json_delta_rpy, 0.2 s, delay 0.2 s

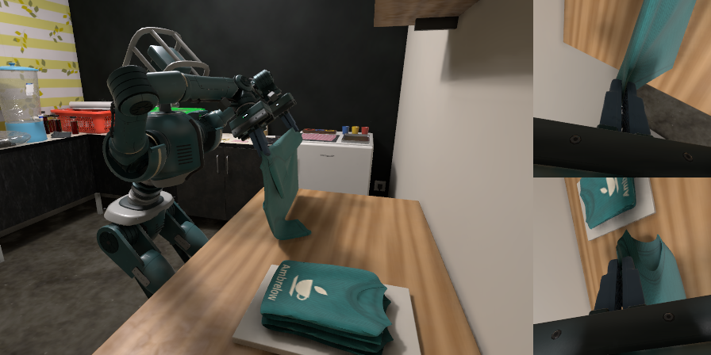R 463 -236 1052, 49 -47 -73, -83 1 -56, 4. L 463 149 1058, 57 -1 -82, -82 1 -57, 4. Base. Camera 691 -994 1223, -27 92 -29, 96 28 0

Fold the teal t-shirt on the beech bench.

{"right": {"position": {"x": -8.2, "y": 0.3, "z": -6.0}, "rotation": {"roll": 0.1, "pitch": 0.6, "yaw": 0.2}, "grip": 0.00}, "left": {"position": {"x": -8.2, "y": -0.2, "z": -6.6}, "rotation": {"roll": 0.2, "pitch": 0.5, "yaw": 0.1}, "grip": 0.01}}
